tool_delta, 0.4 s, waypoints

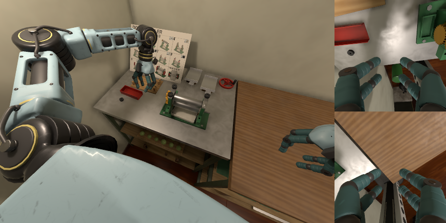R 384 346 81, 0 100 0, 52 0 -86, 32, tips 19 -24 131, 19 24 131, -19 24 131, -19 -25 131. L -119 407 427, -17 95 -27, 84 0 -54, 35, tips 19 25 131, 19 -25 131, -19 -25 131, -19 25 131. Base. Head 29 56. Camera 561, 0 83 56, 100 0 0

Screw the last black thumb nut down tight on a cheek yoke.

R500500500500500500499t500499500i500500500m500501500r500499499 L469390577481500442501t500500500i500500500m500500500r500499500 E500500
